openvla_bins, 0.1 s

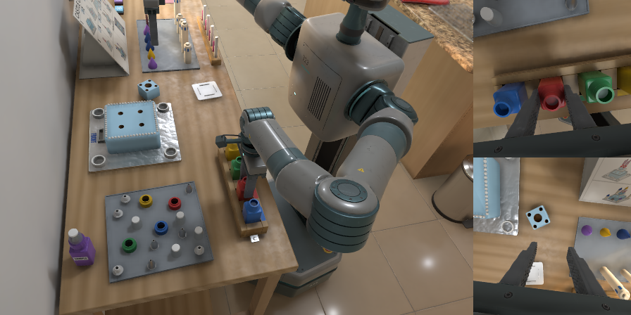R -292 -429 1262, -9 65 75, -20 -75 63, 56. L 27 86 1044, -9 65 75, -23 -75 62, 43. Base. Camera 1767, 9 -65 -75

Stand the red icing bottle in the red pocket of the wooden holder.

128 128 128 128 128 128 112 128 128 128 128 128 127 112 128 128 128
